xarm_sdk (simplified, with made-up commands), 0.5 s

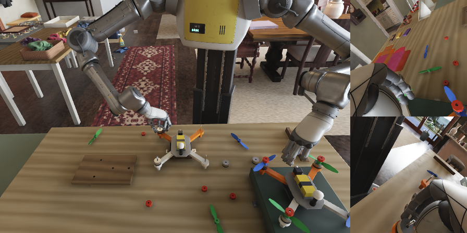R 330 -156 874, 0 0 -100, -50 87 0, 21, tips 15 30 134, 26 68 135, 7 66 135, -11 47 60. L 468 379 1030, 0 0 -100, -89 45 0, 40, tips 14 -23 134, 25 -79 135, 7 -79 135, -11 -44 71. Base. Camera 1029 220 1532, -74 -31 -59, -37 93 -3
right.set_servo_cartesian([330.0, -155.7, 873.8, 179.8, 0.0, -150.3])
right.set_gripper_position(174)
right.move_thumb(15.2, 29.8, 134.0)
right.move_index(25.6, 68.1, 135.2)
right.move_middle(6.8, 66.3, 134.8)
right.move_ring(-10.6, 47.1, 60.1)
left.set_servo_cartesian([467.8, 378.8, 1030.0, -179.9, -0.1, -116.7])
left.set_gripper_position(327)
left.move_thumb(14.0, -22.9, 134.1)
left.move_index(25.4, -78.8, 135.3)
left.move_middle(6.8, -79.1, 135.3)
left.move_ring(-10.8, -43.7, 71.0)
base.move(0.0, 0.0, 0.0)

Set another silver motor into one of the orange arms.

right.set_servo_cartesian([329.8, -156.9, 876.1, 179.8, 0.0, -150.3])
right.set_gripper_position(320)
right.move_thumb(14.1, 22.7, 133.9)
right.move_index(25.7, 76.9, 135.2)
right.move_middle(6.8, 78.7, 134.8)
right.move_ring(-10.6, 46.1, 65.1)
left.set_servo_cartesian([381.5, 322.8, 1004.1, -179.8, 0.0, -74.0])
left.set_gripper_position(331)
left.move_thumb(13.8, -22.5, 134.1)
left.move_index(25.4, -79.0, 135.3)
left.move_middle(6.7, -79.4, 135.3)
left.move_ring(-11.0, -43.5, 70.4)
